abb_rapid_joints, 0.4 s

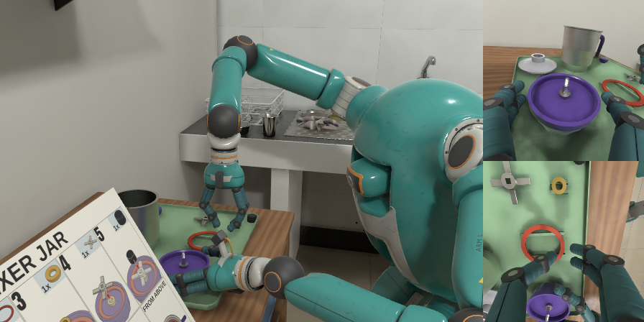R joints 132 50 -106 105 -71 65 102, 469 -63 66, 0 1 -100, -88 47 0, 19, tips 0 -19 145, 12 18 146, -12 18 146. L joints 52 56 -42 111 -135 17 -72, 574 58 38, 61 -75 -26, -76 -64 7, 118, tips 0 68 146, 12 -67 147, -12 -67 147. Torso joints 406. Base. Camera 669 868 533, -24 -92 -32, -97 25 0
T_ROB_R: MoveAbsJ [132.3,50.2,-106.2,105.3,-71.3,65.1,102.4], vmax, fine, tool0;
T_ROB_R: g_MoveTo 19.2;
T_ROB_R: Set_thumb [0.0,-18.7,145.4];
T_ROB_R: Set_index [11.5,17.7,146.3];
T_ROB_R: Set_middle [-11.5,17.7,146.3];
T_ROB_L: MoveAbsJ [52.0,55.9,-41.6,110.7,-134.6,16.8,-72.3], vmax, fine, tool0;
T_ROB_L: g_MoveTo 117.7;
T_ROB_L: Set_thumb [0.0,68.1,145.7];
T_ROB_L: Set_index [11.5,-66.8,146.7];
T_ROB_L: Set_middle [-11.5,-66.8,146.7];
Set_torso [405.9];
Set_base [0.0,0.0,0.0];

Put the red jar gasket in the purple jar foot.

T_ROB_R: MoveAbsJ [128.3,48.0,-108.0,104.9,-75.7,61.3,104.2], vmax, fine, tool0;
T_ROB_R: g_MoveTo 19.3;
T_ROB_R: Set_thumb [0.0,-18.1,144.8];
T_ROB_R: Set_index [11.5,17.8,146.2];
T_ROB_R: Set_middle [-11.5,17.8,146.2];
T_ROB_L: MoveAbsJ [51.9,55.9,-41.5,110.8,-134.6,16.9,-72.2], vmax, fine, tool0;
T_ROB_L: g_MoveTo 90.7;
T_ROB_L: Set_thumb [0.0,54.3,145.9];
T_ROB_L: Set_index [11.5,-51.6,146.9];
T_ROB_L: Set_middle [-11.5,-51.6,146.9];
